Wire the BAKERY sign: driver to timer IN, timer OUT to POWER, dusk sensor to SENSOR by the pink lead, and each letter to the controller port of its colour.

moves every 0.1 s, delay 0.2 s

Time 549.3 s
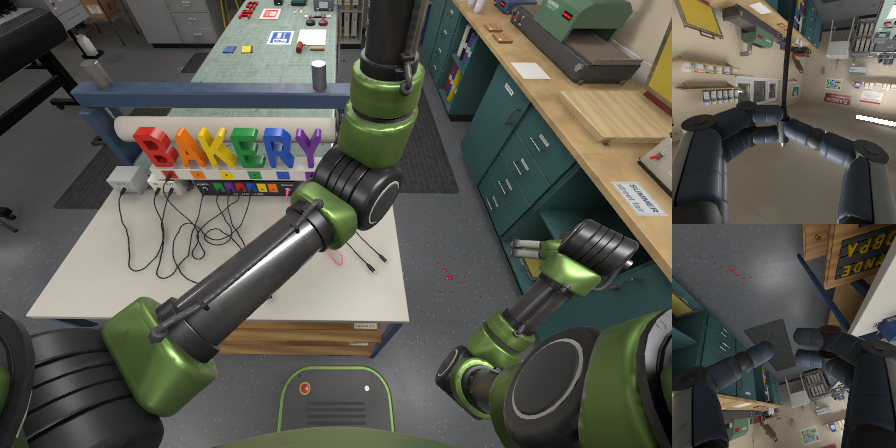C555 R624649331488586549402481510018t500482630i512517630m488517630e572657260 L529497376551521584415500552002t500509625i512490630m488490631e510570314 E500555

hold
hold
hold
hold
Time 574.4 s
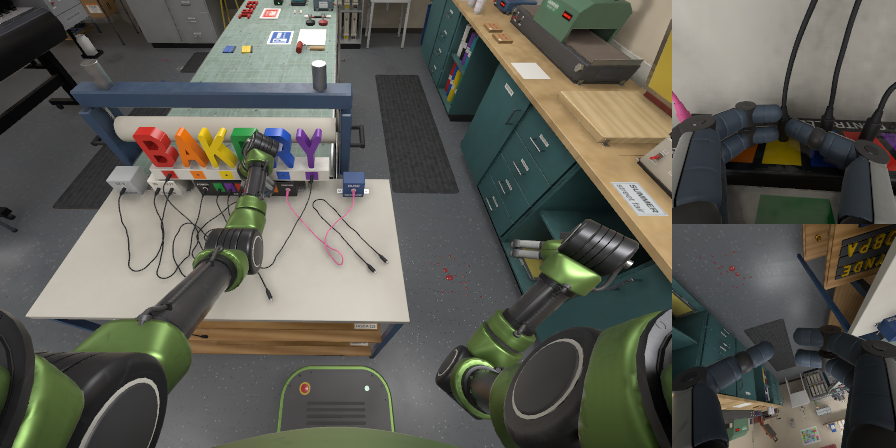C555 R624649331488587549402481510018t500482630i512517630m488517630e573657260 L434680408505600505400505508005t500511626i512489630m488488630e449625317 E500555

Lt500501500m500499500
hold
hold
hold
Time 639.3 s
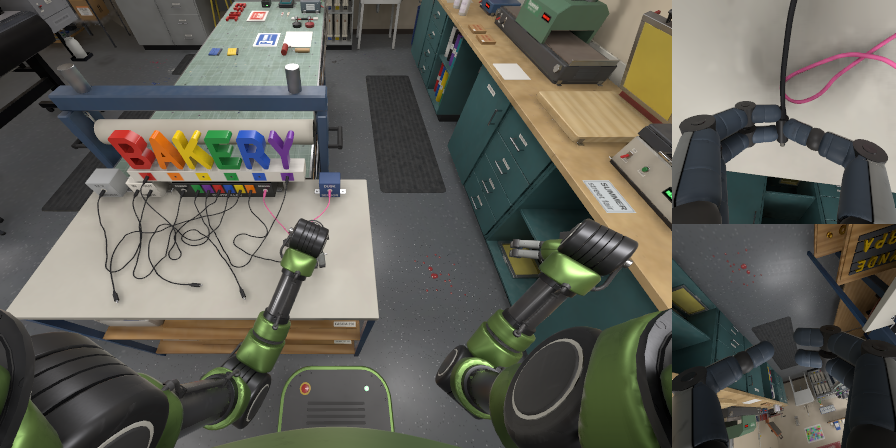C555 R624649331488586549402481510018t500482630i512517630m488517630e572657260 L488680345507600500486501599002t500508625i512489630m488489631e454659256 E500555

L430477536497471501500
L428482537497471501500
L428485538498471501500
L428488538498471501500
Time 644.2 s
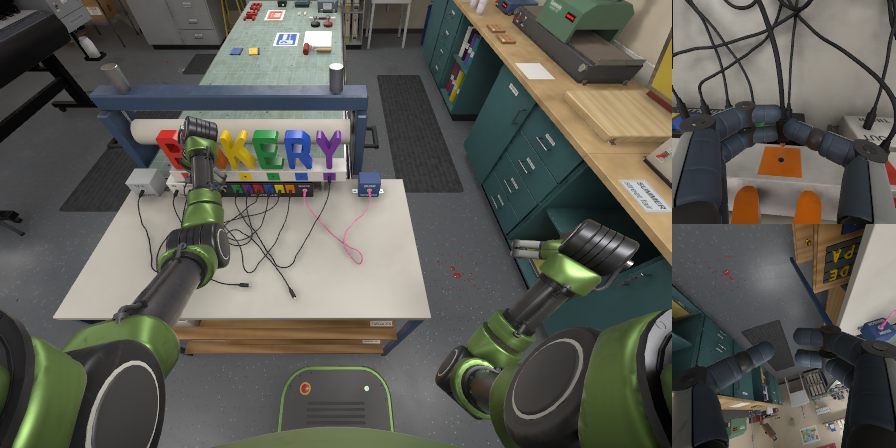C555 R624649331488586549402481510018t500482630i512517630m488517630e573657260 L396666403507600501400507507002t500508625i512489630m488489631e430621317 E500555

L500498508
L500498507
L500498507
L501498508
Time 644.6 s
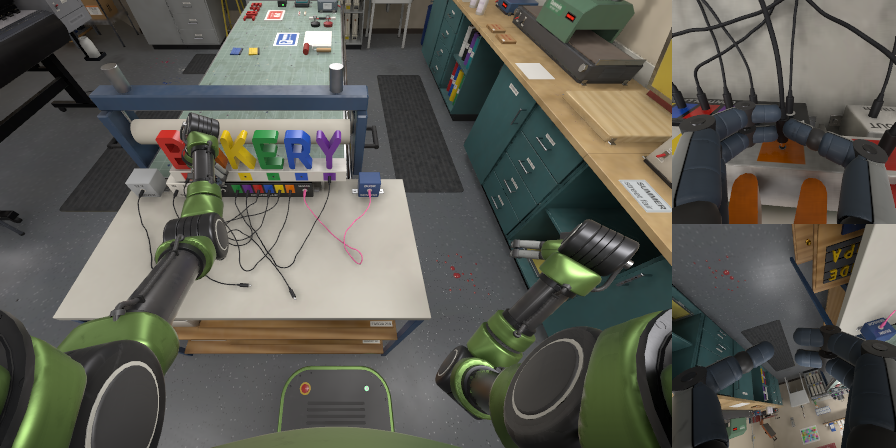C555 R624649331488586549402481510018t500482630i512517630m488517630e573657260 L397666407507600503400507507002t500508625i512489630m488489631e430617320 E500555

L501497508
hold
hold
L500498504
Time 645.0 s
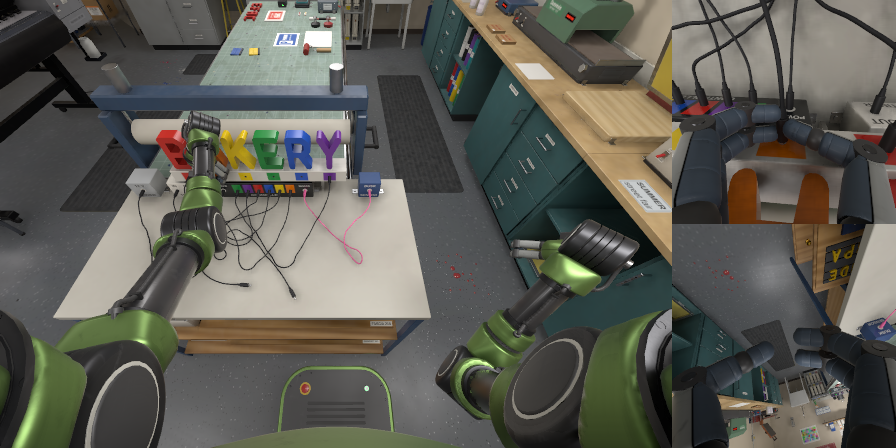C555 R624648331488586549402481510018t500482630i512517630m488517630e573657260 L397666409507600502400507507002t500508625i512489630m488489631e430614323 E500555

hold
hold
hold
hold
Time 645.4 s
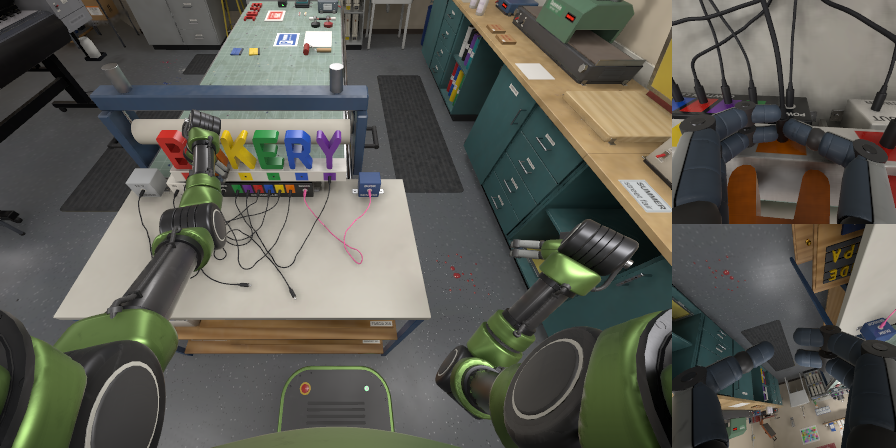C555 R624649331488586549402481510018t500482630i512517630m488517630e573657260 L397666410507600502400507507002t500508625i512489630m488489631e430613323 E500555

L500498500
L500499498
Lt500490493i500512493m500513491
Lt500500501i500502498m500503497
Lt500509504i500495500m500496499
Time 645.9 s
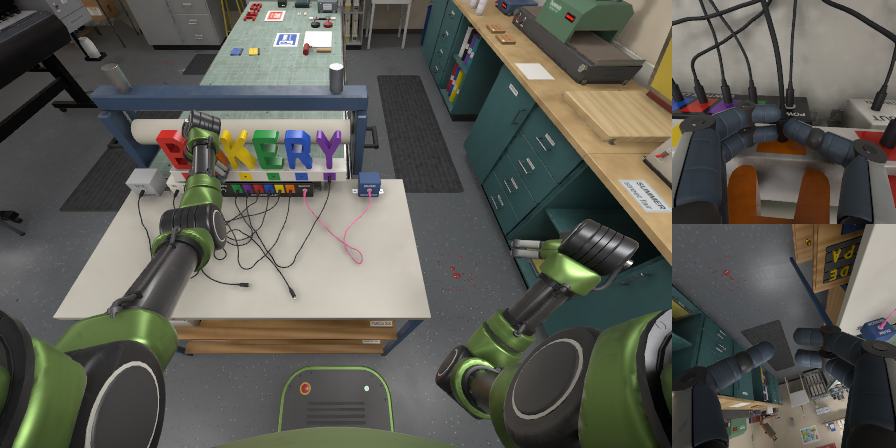C555 R624649331488586549402481510018t500482630i512517630m488517630e573657260 L397666410507600503400507507002t500508625i512489630m488489631e430613323 E500555

Lt500510505i500494501m500495499
Lt500510504i500494500m500495499
Lt500505502i500497501m500497500
Lt500501500
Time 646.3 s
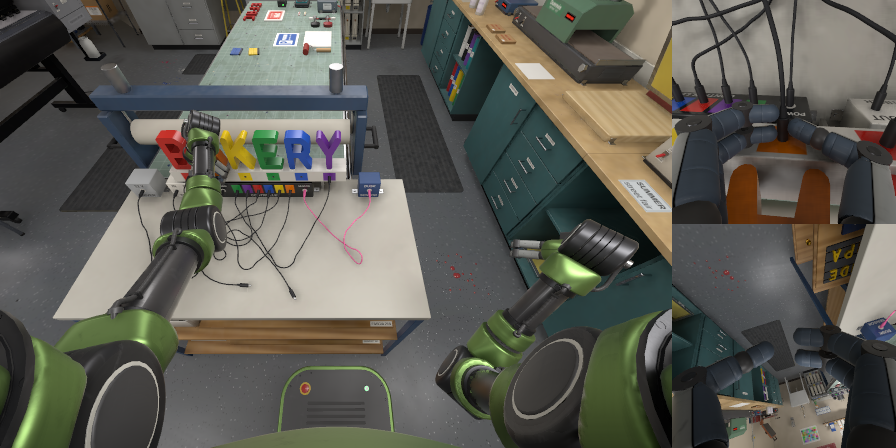C555 R624649331488586549402481510018t500482630i512517630m488517630e573657260 L397666410507600503400507507011t500514628i512486630m488486630e430614322 E500555

Lt500499500
Li500501500
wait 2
L500489495
L501479490501499500500t500504500i500496500m500496501
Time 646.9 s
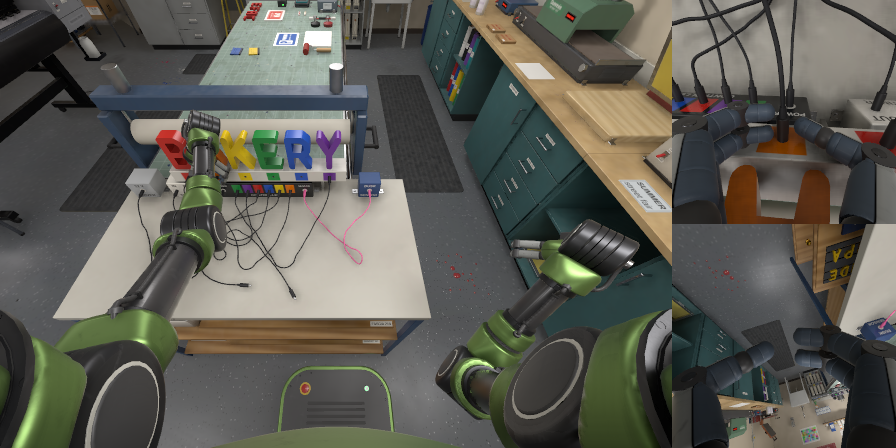C555 R624649331488586549402481510018t500482630i512517630m488517630e573657260 L397666410507600503400507507018t500518630i512483631m488483630e430614322 E500555

L507473479503491498500t500507500i500492500m500493501
L514474468506481496500i500493500m500493500
L522481460509470493500
L528488456512464492500
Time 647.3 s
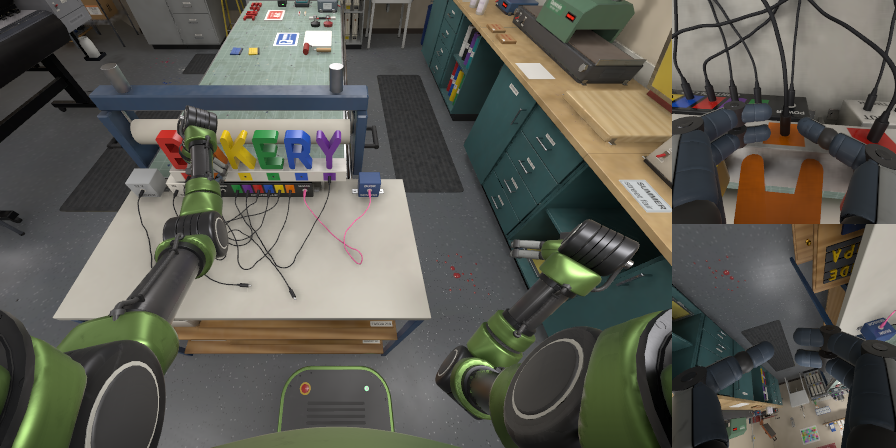C555 R624649331488587549402481510018t500482630i512517630m488517630e573657259 L397661407507600504400507505023t500521630i512481631m488480631e430617320 E500555

L530495455518463492500
L531499456524466494500
L530501456529468494500
L530502457532470493500
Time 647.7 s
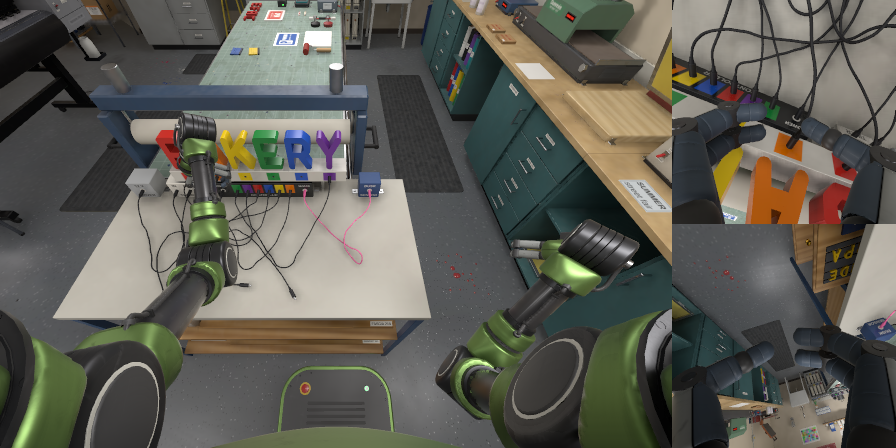C555 R624649331488587549402481510018t500482630i512517630m488517630e573657260 L406657394510597524406517469032t500525630i512476631m488476630e434630310 E500555

L529503459531469489500
L527504461530469485500
L525505464527468481500
L524506467524468477500
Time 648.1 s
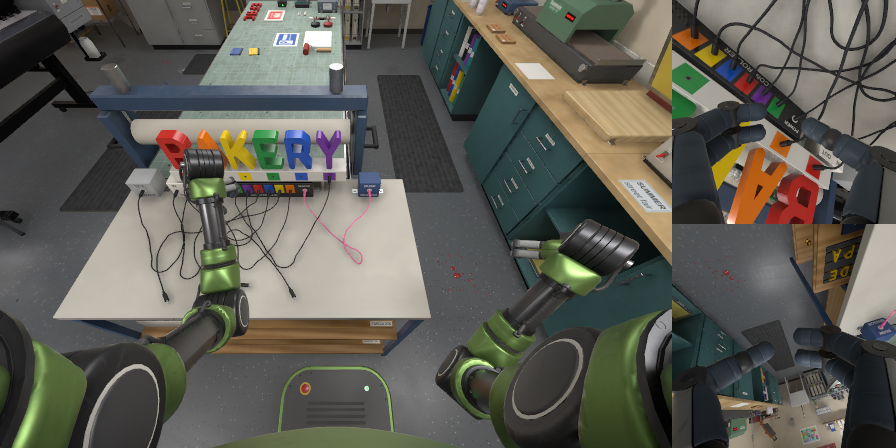C555 R624649331488586549402481510018t500482630i512517630m488517630e573657260 L415657382503582557423538449032t500525630i512476631m488476630e440648289 E500555

L523506470520467474500
L522506471517467471500
L521505473514468470500
L520505473511468468500
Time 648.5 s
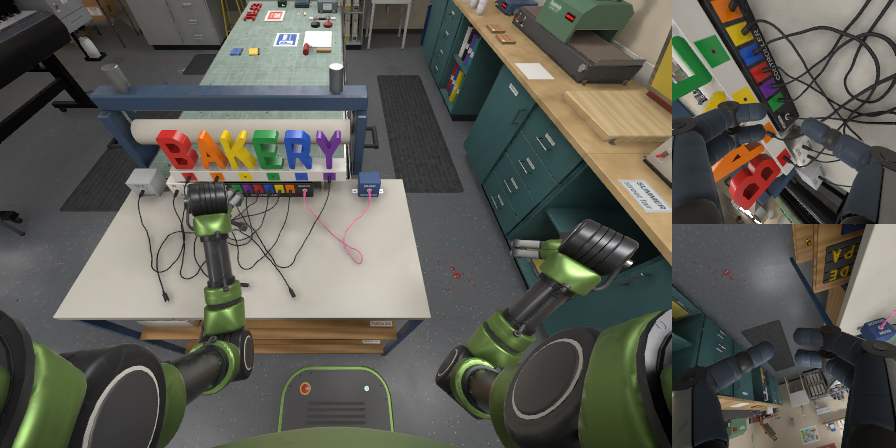C555 R624649331488586549402481510018t500482630i512517630m488517630e573657260 L423659373496564577456568441032t500525630i512476631m488476630e444656270 E500555

L519505475508468467500
L519505475506468466500
L519505476503468466500
L519505476500469466500
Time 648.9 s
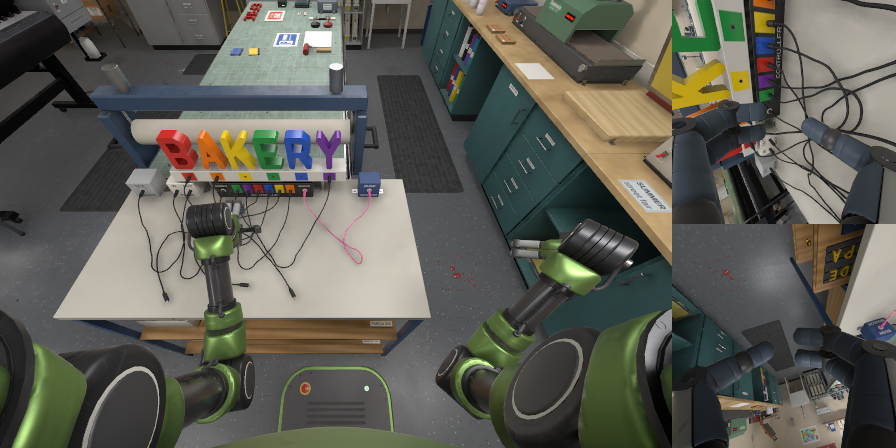C555 R624649331488586549402481510018t500482630i512517630m488517630e573657260 L430660365489556582503582444032t500525630i512476631m488476630e446659258 E500555

L520506476496469466500
L520505475493469466500
L521506474490469467500
L522506473487468468500
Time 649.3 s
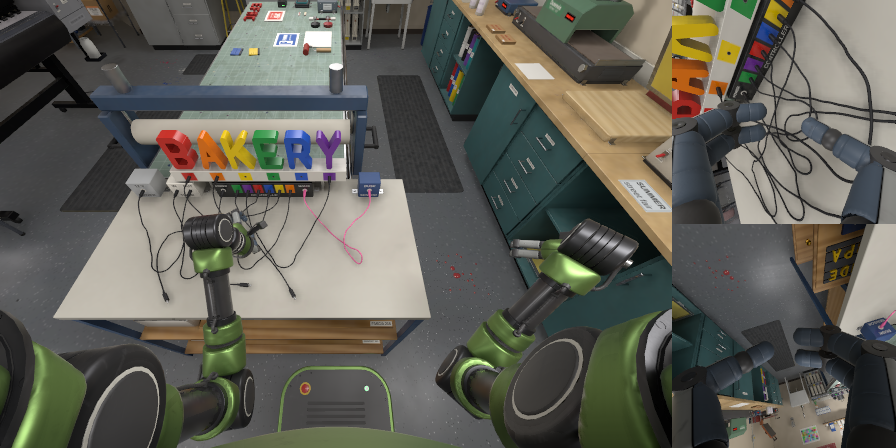C555 R624649331488586549402481510018t500482630i512517630m488517630e573657260 L436662358483562577551573453032t500525630i512476631m488476630e448659251 E500555

L523507472484468470500
L525509470481468472500
L527510469478468475500
L528511467475468478500
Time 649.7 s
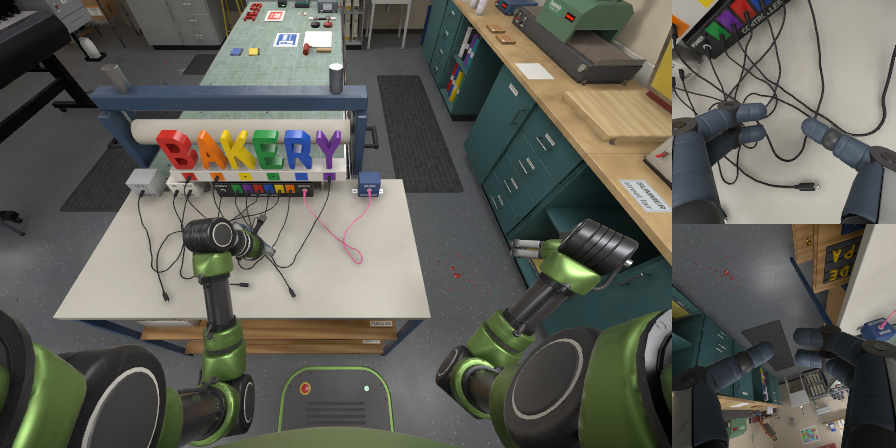C555 R624649332488586549402481510018t500482630i512517630m488517630e573657260 L443664349482577561585544470032t500525630i512476631m488476630e448660248 E500555

L530513465473467482500
L531515464471467484500
L532518462474465485500
L532520461477463485500
